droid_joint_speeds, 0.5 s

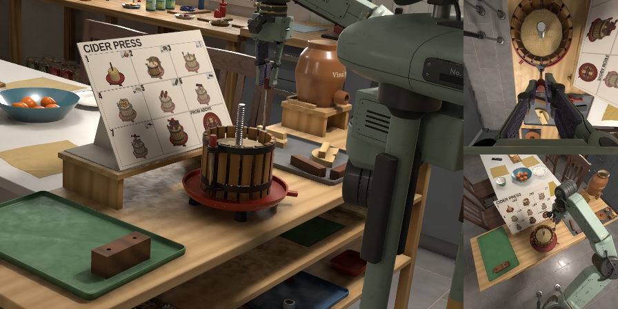R joints 65 118 -73 79 -64 111 -80, 705 -174 293, -1 -1 -100, 98 22 -1, 15. Torso joints 587. Base. Camera -509 1033 657, 70 -64 -31, -65 -75 8

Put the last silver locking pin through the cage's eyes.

[0.10, -0.18, -0.08, 0.30, -0.10, -0.20, 0.10, 1.00, 0.000, 0.000, 0.000, 0.000]
